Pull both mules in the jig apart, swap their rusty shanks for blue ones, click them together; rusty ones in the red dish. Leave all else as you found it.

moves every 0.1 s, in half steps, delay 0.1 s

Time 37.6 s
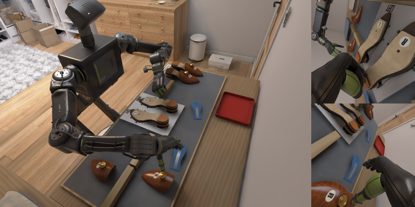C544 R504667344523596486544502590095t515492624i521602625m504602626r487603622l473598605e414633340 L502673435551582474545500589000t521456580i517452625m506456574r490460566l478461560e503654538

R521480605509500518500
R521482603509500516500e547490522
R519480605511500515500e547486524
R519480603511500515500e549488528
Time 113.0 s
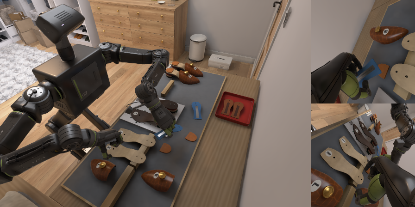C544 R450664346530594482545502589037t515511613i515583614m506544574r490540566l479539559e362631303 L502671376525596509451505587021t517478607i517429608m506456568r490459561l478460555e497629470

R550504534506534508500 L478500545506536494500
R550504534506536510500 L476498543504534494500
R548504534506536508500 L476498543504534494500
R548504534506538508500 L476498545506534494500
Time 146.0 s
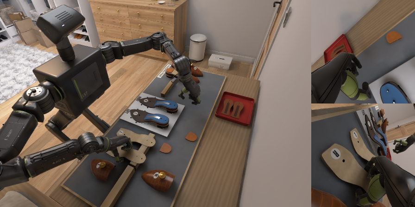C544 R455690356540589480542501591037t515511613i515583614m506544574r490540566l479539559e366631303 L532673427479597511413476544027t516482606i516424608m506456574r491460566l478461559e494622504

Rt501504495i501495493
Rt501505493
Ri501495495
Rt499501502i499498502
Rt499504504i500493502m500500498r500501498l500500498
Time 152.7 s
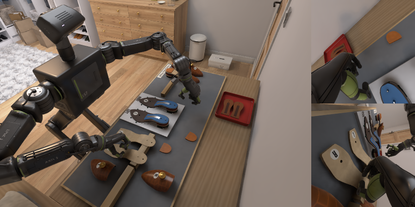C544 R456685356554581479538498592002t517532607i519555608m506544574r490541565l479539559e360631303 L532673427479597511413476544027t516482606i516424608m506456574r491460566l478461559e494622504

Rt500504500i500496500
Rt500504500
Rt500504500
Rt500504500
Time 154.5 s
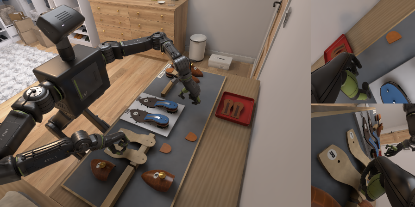C544 R456682356554581479538498592000t518540607i519551608m507544569r490541561l478540555e360630303 L532673427479597511413476544027t516482606i516424608m506456574r491460566l478461559e494622504

R498480502
Rt500501498i500499498
hold
hold
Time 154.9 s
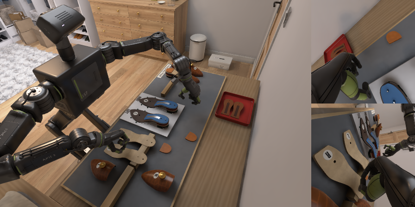C544 R456680356555581479538498592000t517539605i519551607m507544569r490542561l478540555e360629303 L532673427479597511413476544027t516482606i516424608m506456574r491460566l478461559e494622504

hold
Rt500499501i500501501
R498498500t499488506i498513506m500500502r500500502l500500501
Rt498476508i497527507r500500503l500500502
Rt497476506i496530506m500500502
Rt498484502m500500504r500500502l500500502
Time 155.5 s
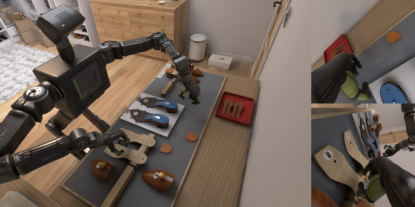C544 R456680356555581479538498592025t515519613i516575614m507544570r490541563l478540557e360629303 L532673427479597511413476544027t516482606i516424608m506456574r491460566l478461559e494622504

Rt499492500i499508500r500500502
hold
Rr500499501l501500501
Rr500499501
Rl500499501
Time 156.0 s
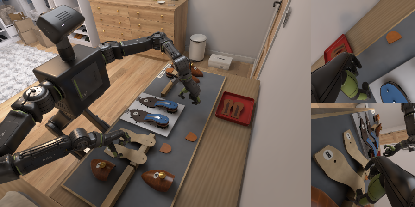C544 R456680356555581479538498592037t515511613i515583614m507544574r490540566l479540559e360629303 L532673427479597511413476544027t516482606i516424608m506456574r491460566l478461559e494622504

Rl500499501
R500506500500500504500
R502518500503502512500
R504528498503504518500
R504534498503504520500
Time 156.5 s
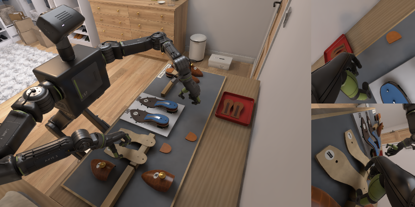C544 R456684355548585480539500592037t515511613i515583614m507544574r490540566l478539560e363630303 L532673427479597511413476544027t516482606i516424608m506456574r491460566l478461559e494622504

R504534498503502518500
R502526500
R498514500
hold
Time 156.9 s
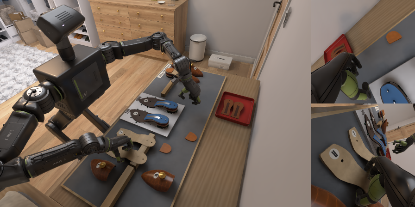C544 R456690355541589480540502592037t515511613i515583614m507544574r490540566l478539560e367632303 L532673427478597511413476544027t516482606i516424608m506456574r491460566l478461559e494622504

hold
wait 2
Rt502505494i501495493
hold
Rt501505495i500495495
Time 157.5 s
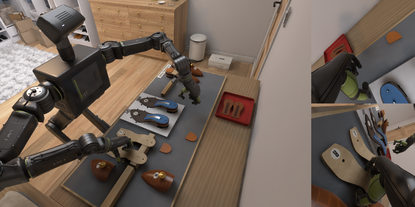C544 R456690355541589480540502592035t515512612i515581613m507544574r490540566l478539560e367632303 L532673427479597511413476544027t516482606i516424608m506456574r491460566l478461559e494622504

Rt499501502i500498502
Rt499505503i500493502m500500498r500500498l501500498
Rt499510501i501488499m500500497r500500497
Rt501512499i502488497m500500497l501500497
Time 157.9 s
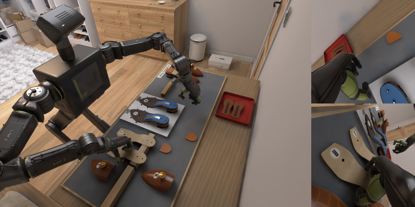C544 R456690355541589480540502592032t515514610i515579611m507544573r490540565l479539559e367632303 L532673427479597511413476544027t516482606i516424608m506456574r491460566l478461559e494622504

Rt501512498m500500497r500500497
Rt501512497m500500497r500500497l501500498
Rm500500497l501500498
Rm500500497r500500497l500500498
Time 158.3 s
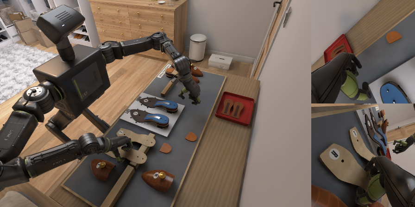C544 R456690355541589480540502592030t515516610i516578610m507544568r490540561l479539555e367632303 L532673427479597511413476544027t516482606i516424608m506456574r491460566l478461559e494622504

Rt500506500i500494499m500500499r500500499l500500499
R498500502t500500501i500499500m500500502r500500501l500500501
Rt500498504i500502504
Rt499498505i500503506
hold
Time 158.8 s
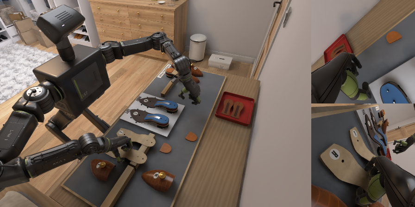C544 R456690355541589480540502592033t515513613i516580613m507544569r490540561l479539555e367632303 L532673427479597511413476544027t516482606i516424608m506456574r491460566l478461559e494622504

Rt500499503
Rt501498501i500501501m500500502r500500502l500500502
Rt501498500i500502500m500500503
Rm500500504r500501503
R500496500t500498499r500500502l500500502
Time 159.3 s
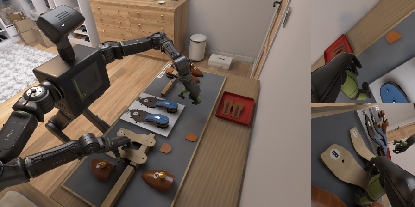C544 R456690355541589480540502592037t515511616i515583617m507544572r490540563l479539557e367632303 L532673427479597511413476544027t516482606i516424608m506456574r491460566l478461559e494622504

R500494500i500501500r500500502
hold
Rl500500501
hold
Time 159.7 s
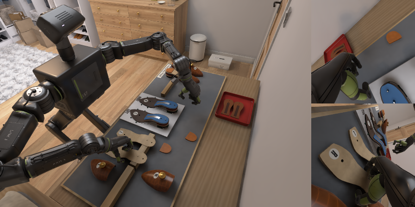C544 R456689355541589480540502592040t515509615i515584617m507544574r490540565l478539559e367632303 L532673427479597511413476544027t516482606i516424608m506456574r491460566l478461559e494622504

Rr500500501
Rt500505493i500495493
hold
Rt501505493i501496492
Rt501504496i500498498
Rt500502502i500498501r500500499
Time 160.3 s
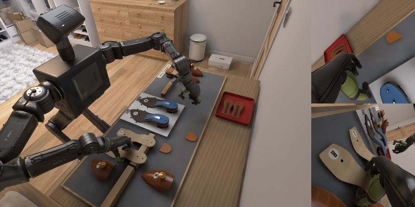C544 R456690355541589480540502592032t516514608i516580609m507544574r490540566l478539560e367632303 L532673427479597511413476544027t516482606i516424608m506456574r491460566l478461559e494622504

Rt499505502i500493501m500500498r500500497l501500498
Rm500500497
Rt500502501i500496499m500500497r500500497l501500497
Rm500500497
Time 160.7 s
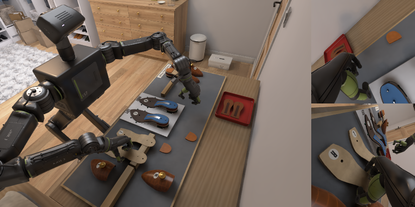C544 R456689355541589480540502592030t515516610i516578610m507544571r490540564l479539558e367632303 L532673427479597511413476544027t516482606i516424608m506456574r491460566l478461559e494622504

Rr499501498l500501498
Ri500498500
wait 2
Rt500501500i500499500
Rt500499500i500499500
Rt499498503i500502503
Rt499497506i500503506
hold
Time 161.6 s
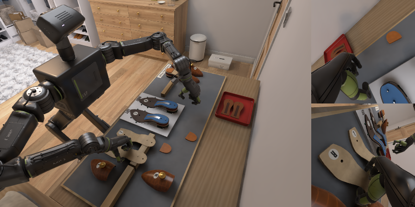C544 R456689355541589480540502592034t514513613i515581613m507544569r490541561l479540556e367632303 L532673427478597511413476544027t516482606i516424608m506456574r491460566l478461559e494622504

Rt501499503i500501503
Rt501498501i500502501m500500502r500500502l500500501
Rm500500504l500499502
Rt500498500i500502500l500499503
R498496502t500498500m500500503r500500502
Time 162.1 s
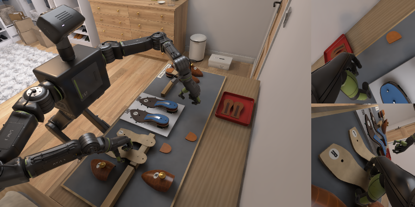C544 R456690355541589480540502592038t515511616i515583617m507544572r490541563l478539557e367632303 L532673427479597511413476544027t516482606i516424608m506456574r491460566l478461559e494622504

Rr500500502
R498496500i500501500r500500502l501500501
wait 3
Rt500505493i500495493
hold
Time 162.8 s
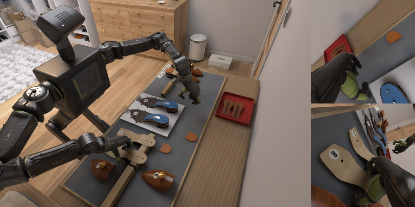C544 R456689355541589480540502592039t515509616i515584616m507544574r490541566l479539559e366632303 L532673427479597511413476544027t516482606i516424608m506456574r491460566l478461559e494622504

Rt500505493i500495493
Rt501504496i501496497
Rt501504497i501496498
Rt501504498i501496499
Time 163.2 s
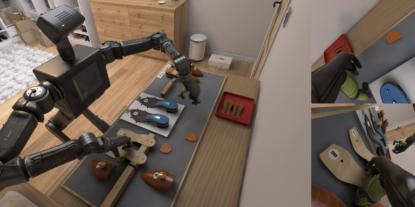C544 R456689355541589480540502592029t516516607i516578608m507544574r490541566l479539559e366631303 L532673427479597511413476544027t516482606i516424608m506456574r491460566l478461559e494622504

Rt500503500i500497500
Rt499503500m500500498r500500498l500500498
Rt500505499i501494498m500500497r500500497
Rt500506498i501494498m500500497l500500497
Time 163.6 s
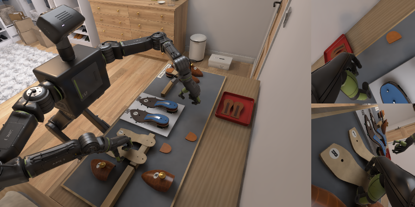C544 R456689355541589480540502592029t516516608i516578608m507544572r490541564l479539558e366631303 L532673427479597511413476544027t516482606i516424608m506456574r491460566l478461559e494622504

Rt500507498i501493498m500500497r500500497
Rt500509498i501491498m500500497r500500497l501501498
Rt500509497i501490497m500500497l501501498
Rt500510497m500500497r500501498l500501498
hold
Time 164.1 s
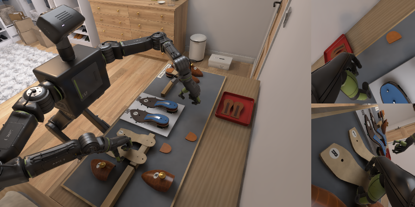C544 R456689355541589480540502592029t516517608i516578608m507544567r490541560l479540554e366631303 L532673427479597511413476544027t516482606i516424608m506456574r491460566l478461559e494622504

Rt500511497i502488497m500500497r500501498l500501498
R500496502
Rt500512497i502487496m500501498r500501498l500501498
R500494502
R498488500
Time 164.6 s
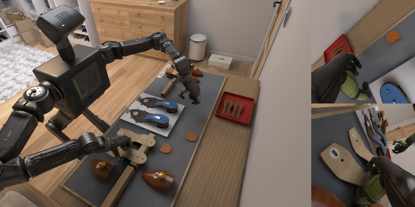C544 R456689355541589480540502592029t516517608i516578608m507544564r490542558l478542552e367631303 L532673427479597511413476544027t516482606i516424608m506456574r491460566l478461559e494622504

R498482500i502486495m500500499r500501498l500500499
R498478500
R498476502e502486500
R498480502
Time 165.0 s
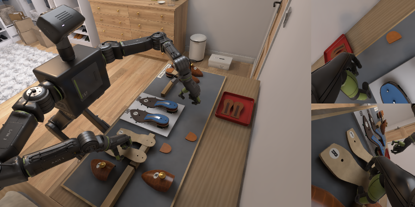C544 R456685355541589480540502592029t516517608i516578608m507545563r490543556l478542551e366630303 L532673427479597511413476544027t516482606i516424608m506456574r491460566l478461559e494621504

hold
hold
hold
R498476502
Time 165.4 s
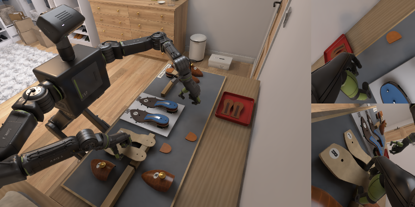C544 R456684355541589480540502592029t516517608i516578608m507545563r490543556l478542551e366629303 L532673427479597511413476544027t516482606i516424608m506456574r491460566l478461559e494621504

R502454506
R513442527
R525444555500502502500
R536462578
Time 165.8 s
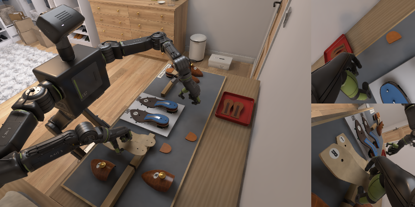C544 R459673361540589480541502591029t516517608i516578608m507545563r490543556l478542551e373626303 L532673427479597511413476544027t516482606i516424608m506456574r491460566l478461559e494621504

R545484594500502500500e609488513
R547496600500502498500
R547498600
R547496600500502498500
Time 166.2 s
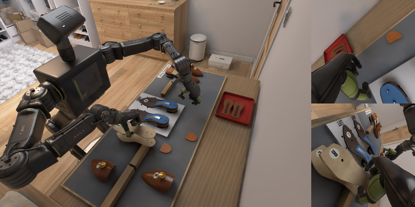C544 R470671381540589479542502591029t516517608i516578608m507545563r490543556l478542551e398624308 L532673427478597511413476544027t516482606i516424608m506456574r491460566l478461559e494622504

R547498600
R545498598500502500500
R545498598
R545496598502502498500
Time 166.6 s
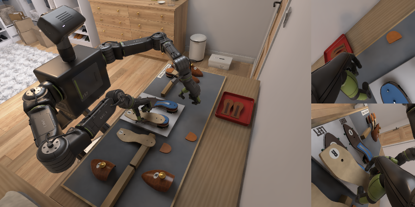C544 R481672402540589478543503590029t516517608i516578608m507545563r490543556l478542551e421625322 L533673427478597511413476544027t516482606i516424608m506456574r491460566l478461559e494622504

R547498598502502498500e580498584
R547498596500502498500
R545500594500502498500
R540512588
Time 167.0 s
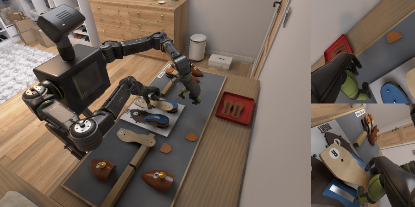C544 R492672423540589477545503589029t516517608i516578608m507545563r490543556l478542551e437625341 L533673427478597511413476544027t516482606i516424608m506456574r491460566l478461559e494621504

R536524576
R520536547
R507542518
R500528502
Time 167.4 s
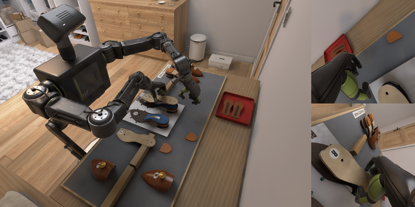C544 R497679435540589477545502589029t516517608i516578608m507545563r490543556l478542551e443630352 L533673427478597511413476544027t516482606i516424608m506456574r491460566l478461559e494621504

hold
hold
hold
L498498500
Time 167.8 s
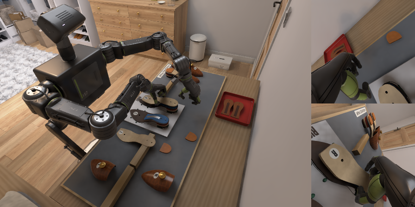C544 R497680435540589478545502589029t516517608i516578608m507545563r490543556l478542551e443631352 L532673427479597511413476544027t516482606i516424608m506456574r491460566l478461559e494621504

hold
R498496496
R496496496
hold
hold
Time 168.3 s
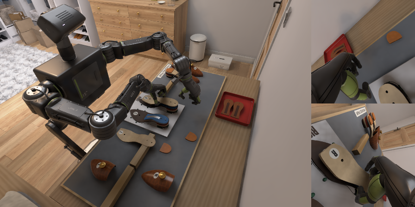C544 R497680434540589478545502589029t516517608i516578608m507545563r490543556l478542551e442631352 L533673427478597511413476544027t516482606i516424608m506456574r491460566l478461559e494621504

R498498498500502500500
hold
R498502500
R498506500500500498500
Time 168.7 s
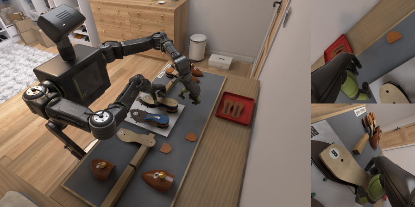C544 R497680434540589477546502589029t516517608i516578608m507545563r490543556l478542551e442632352 L533673427478597511413476544027t516482606i516424608m506456574r491460566l478461559e494621504

R498510500
R498510500500500498500
R498510500
R498510498
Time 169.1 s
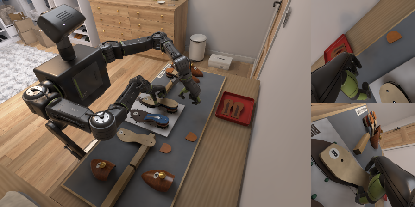C544 R497683435541588477546502589029t516517608i516578608m507545563r490543556l478542551e442633352 L533673427478597511413476544027t516482606i516424608m506456574r491460566l478461559e494621504

R498508498
hold
hold
Rt500506498i501493498
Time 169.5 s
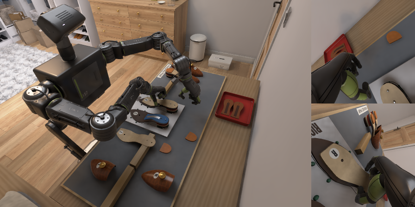C544 R497684435541588477546502589030t516516608i516578608m507545563r490543556l478542551e442634352 L533673427478597511413476544027t516482606i516424608m506456574r491460566l478461559e494621504

Rt501500500i500499500
Rt500498501i500502504
Rt499495503i499504507
Rt498495504i499505508
hold
Ri500505504
hold
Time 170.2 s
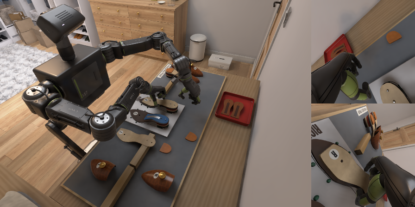C544 R497683435542588478545501589035t514511612i515580615m507545563r490543556l478542551e442634352 L532673427479597511413476544027t516482606i516424608m506456574r491460566l478461559e494621504

Ri500506503
R502506496498502500500i500507502
Rt501498502i500503500m500500501
R496496500i500499499
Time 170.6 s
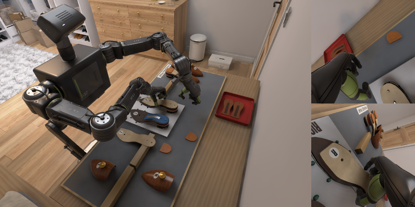C544 R498685434541588477546502589039t514511612i515586618m507545563r490543556l478542551e442634352 L533673427478597511413476544027t516482606i516424608m506456574r491460566l478461559e494621504

R494484500i500497497m500499505r500499502l500500503e502488502
R496468500t500501500m500499507r500498506l501498505e502474498
R491452488t500501500r500498506l500499504
R483438471m500500505r500499503l501498503
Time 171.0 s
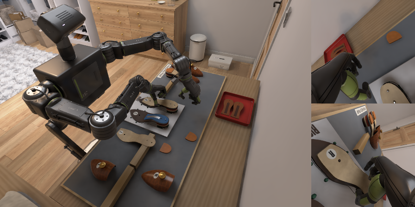C544 R497680434541588477546502589038t515510614i515583615m507543569r490541560l478540555e442632352 L533673427479597511413476544027t516482606i516424608m506456574r491460566l478461559e494621504

R469446447r500500502l501498503 L498490498
R458470424m500500503r500500502l501499503 L496478496
R452488410 L489478485
R450496410502498500500r500500502e442496415 L480488465
